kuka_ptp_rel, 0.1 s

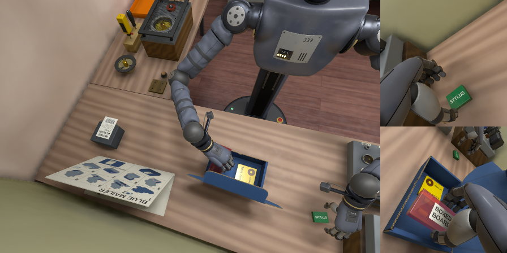R joints 43 38 -38 97 78 -79 -47, 529 -152 130, 10 -1 -99, 12 99 0, 51, tips 15 16 125, 21 82 125, 4 82 125, -12 82 121, -27 78 109. L joints 51 50 -62 94 37 -64 55, 611 293 76, 0 0 -100, -99 -17 0, 66, tips 15 -6 124, 21 -87 125, 4 -87 125, -12 -88 122, -28 -90 109. Torso joints 724. Base. Camera 716 -125 929, -33 -23 -91, -33 94 -11

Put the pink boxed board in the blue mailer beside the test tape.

R: PTP_REL {A1 -0.70, A2 -0.81, A3 -0.75, A4 -1.09, A5 -0.56, A6 0.77, A7 -1.54}
R: GRIP(36.4)
L: PTP_REL {A1 0.02, A2 0.00, A3 -0.01, A4 0.20, A5 -0.10, A6 -0.17, A7 0.12}
L: GRIP(66.7)
